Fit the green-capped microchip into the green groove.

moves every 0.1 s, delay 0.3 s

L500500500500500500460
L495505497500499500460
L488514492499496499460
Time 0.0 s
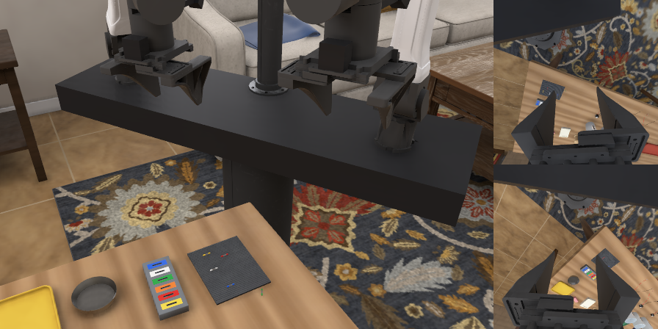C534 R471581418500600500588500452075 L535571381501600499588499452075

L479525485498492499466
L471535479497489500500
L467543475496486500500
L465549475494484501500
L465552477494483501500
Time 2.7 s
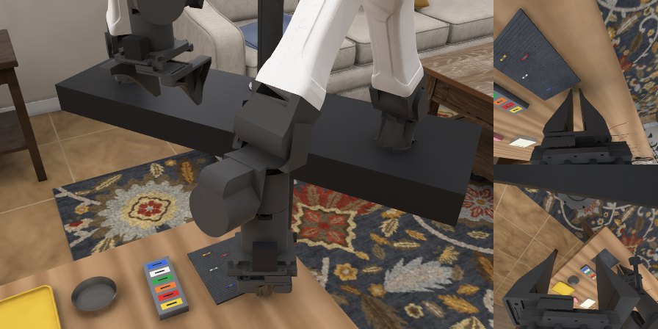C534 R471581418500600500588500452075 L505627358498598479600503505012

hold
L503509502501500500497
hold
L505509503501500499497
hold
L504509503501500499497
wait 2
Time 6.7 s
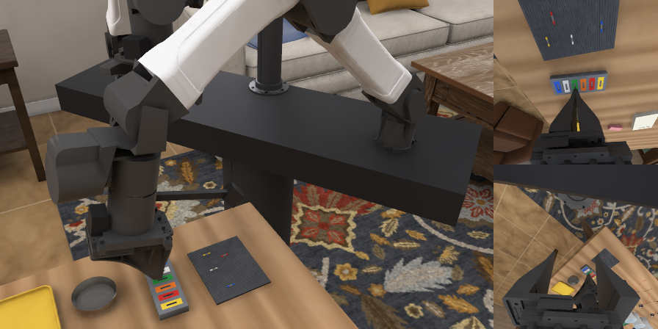C534 R471581418500600500588500452075 L469623363479598494546505411001

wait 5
L501502501501500499500
L500500500
L499500501
hold
L499502500500500500500
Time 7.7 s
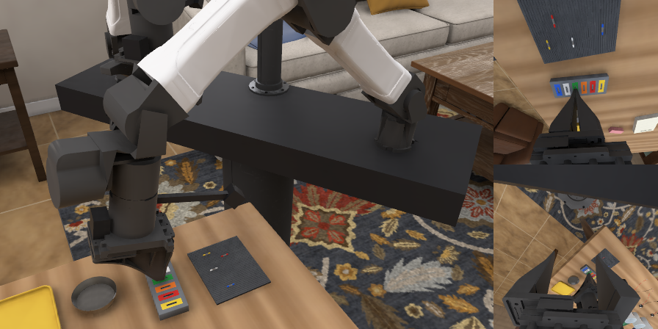C534 R471581418500600500588500452075 L469623363481598496547505412001

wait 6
L500501500
L500501500500500500510
L499501500500500500507
L499499500
L497490501500501501500
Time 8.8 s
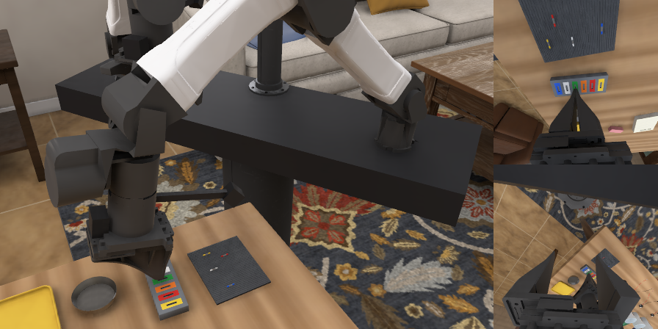C534 R471581418500600500588500452075 L469623363481598495547505412010

L496479501500501502500
L495467500499501502500
L495457500499501503540
L495454500
L496457501498501503500
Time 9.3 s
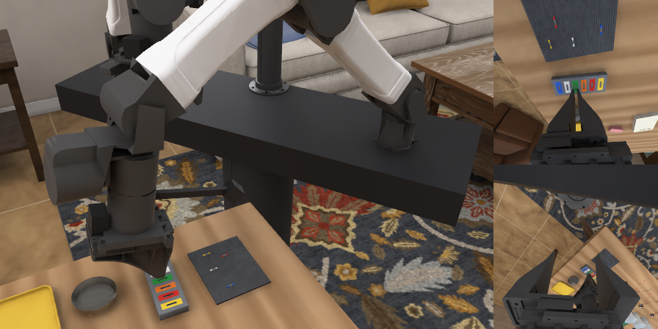C534 R471581418500600500588500452075 L469620364482598496546505412005

L496466501
L496475501
L497483501
hold
hold
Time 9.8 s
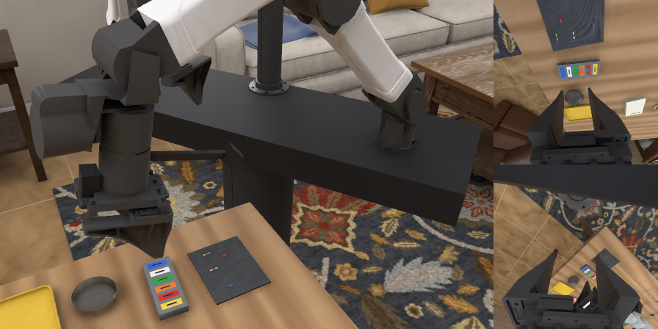C534 R471581418500600500588500452075 L469607364480598496546505411045

hold
hold
hold
hold
hold
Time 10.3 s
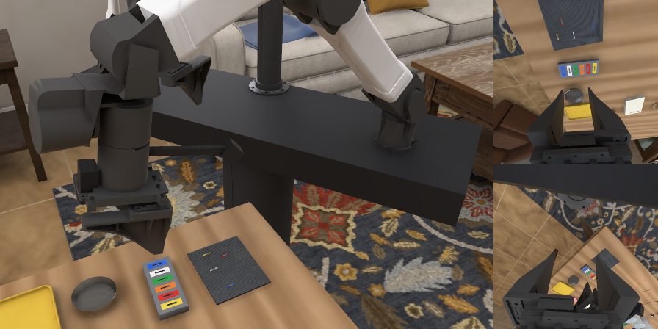C534 R471581418500600500588500452075 L469606364481598496546505411045

hold
hold
hold
hold
hold
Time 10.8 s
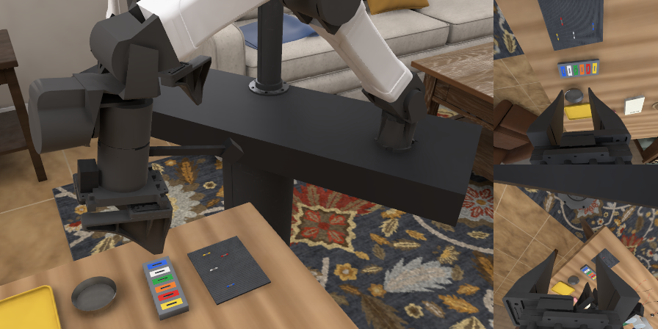C534 R471581418500600500588500452075 L469606364481598496546505411045

done
